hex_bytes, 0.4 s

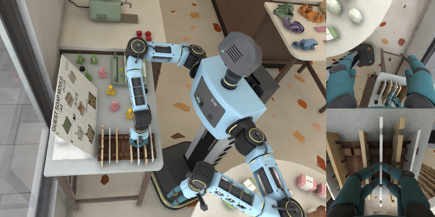R 54 1121 570, 0 100 0, 99 0 11, 0, tips 19 -7 131, 19 9 131, -19 8 130, -19 -8 130. L 250 982 286, 0 100 0, -93 0 -37, 112, tips 19 66 131, 19 -66 131, -19 -66 131, -19 66 131. Base. Camera 2031, 13 81 57, 99 -16 0

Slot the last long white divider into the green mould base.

9A8800559800800800FFF80080080080080080080080D808800800800804801802800800800000800800800800800800800800800800800800800800800
